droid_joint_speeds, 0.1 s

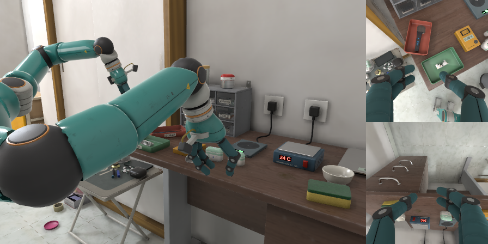R joints 115 53 -57 81 79 -84 -84, 684 -96 102, 34 21 -92, -71 70 -10, 38, tips 0 -28 145, 12 27 146, -12 27 147. L joints 107 123 -56 124 -81 78 -42, 461 429 164, 40 10 -91, 26 -97 0, 49, tips 0 33 145, 12 -32 147, -12 -32 146. Torso joints 268. Camera 537 -670 365, 11 96 -25, 99 -11 0

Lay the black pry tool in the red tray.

[0.00, 0.02, 0.01, 0.04, 0.00, 0.00, 0.02, 0.70, 0.000, 0.000, 0.000, 0.000, 0.000, 0.000, 0.000, 0.000, 0.000, 0.00, 0.01, 0.01, 0.03, 0.00, 0.00, 0.02, 0.61, 0.000, 0.000, 0.000, 0.000, 0.000, 0.000, 0.000, 0.000, 0.000, 0.000]
